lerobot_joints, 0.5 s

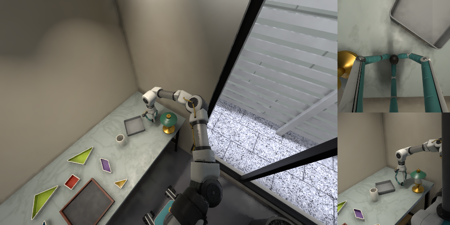R joints -60 133 38 67 -60 67 -150, 648 -398 16, 0 0 -100, 92 -40 0, 29, tips 0 -20 199, 18 11 199, -19 11 199. Torso joints 261. Base. Camera 131 -62 975, 41 -42 -81, -72 -70 0
{"j1.pos": -59.5, "j2.pos": 132.9, "j3.pos": 37.8, "j4.pos": 67.3, "j5.pos": -59.8, "j6.pos": 66.7, "j7.pos": -149.9, "grip.pos": 17, "thumb_x.pos": 0.0, "thumb_y.pos": -20.0, "thumb_z.pos": 199.2, "index_x.pos": 17.8, "index_y.pos": 10.6, "index_z.pos": 198.6, "middle_x.pos": -19.0, "middle_y.pos": 11.1, "middle_z.pos": 199.1, "t1.pos": 260.8, "forward.pos": 0.0, "left.pos": 0.0, "turn_left.pos": 0.0}

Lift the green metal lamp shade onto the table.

{"j1.pos": -50.0, "j2.pos": 131.6, "j3.pos": 36.4, "j4.pos": 68.2, "j5.pos": -59.1, "j6.pos": 74.5, "j7.pos": -144.6, "grip.pos": 27, "thumb_x.pos": 0.0, "thumb_y.pos": -30.6, "thumb_z.pos": 199.2, "index_x.pos": 26.5, "index_y.pos": 15.1, "index_z.pos": 198.8, "middle_x.pos": -25.9, "middle_y.pos": 15.1, "middle_z.pos": 199.2, "t1.pos": 260.9, "forward.pos": 0.0, "left.pos": -0.2, "turn_left.pos": 0.0}
